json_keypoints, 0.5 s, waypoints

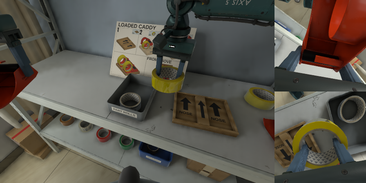R 472 -128 181, 0 1 -100, 50 87 1, 56. L 401 301 251, -8 0 -100, -1 100 0, 75. Base. Head -3 40. Camera 114 -4 414, 76 -4 -64, -5 -100 0
{"right": {"points": [472.0, -128.9, 301.3, 452.6, -160.9, 181.0, 490.5, -94.5, 181.5]}, "left": {"points": [411.4, 300.4, 370.7, 401.1, 348.2, 251.2, 401.6, 252.8, 251.1]}, "base": [0.0, 0.0, 0.000], "head": [-0.051, 0.700]}

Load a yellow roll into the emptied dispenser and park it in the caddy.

{"right": {"points": [472.4, -128.8, 301.6, 451.6, -163.2, 181.4, 492.2, -92.3, 181.9]}, "left": {"points": [411.6, 300.6, 371.0, 401.2, 340.7, 251.5, 401.7, 260.7, 251.4]}, "base": [0.2, 6.7, -0.067], "head": [-0.049, 0.699]}
